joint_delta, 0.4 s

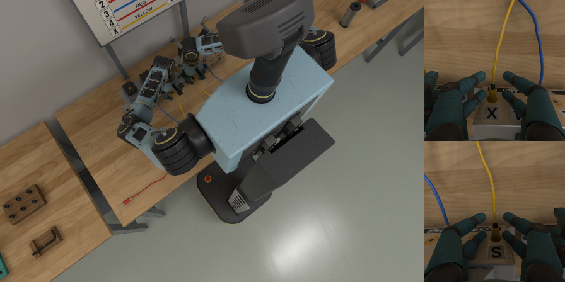R joints 52 18 -82 74 54 -76 -30, 470 -58 68, 3 0 -100, 3 100 0, 27, tips 18 -21 131, 19 22 131, -19 21 131, -19 -22 131. L joints 44 18 -70 77 47 -82 -34, 465 69 70, 1 0 -100, -5 100 0, 27, tips 19 21 131, 19 -22 131, -19 -22 131, -19 22 131. Torso joints 899. Base. Camera -114 265 1147, 25 -18 -95, -60 -80 -1

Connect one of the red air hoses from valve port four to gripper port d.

R478624539665508447653498t500500500i500499500m500499500r500501500 L478574519641507445649498t500500500i500501500m500501500r500499500 B500500500
